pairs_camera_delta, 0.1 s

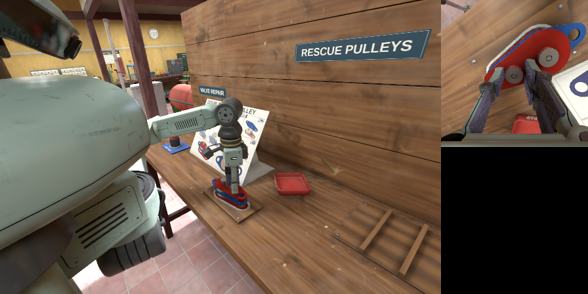R 43 124 646, 8 90 42, -10 -42 90, 32. Base. Camera 467, -8 -90 -42

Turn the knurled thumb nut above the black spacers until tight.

position x=-2 y=-16 z=-8 rotation rx=+0.0 ry=-0.1 rz=+0.0 grip=+38 | base forward=+0 left=+0 turn_left=+0.0
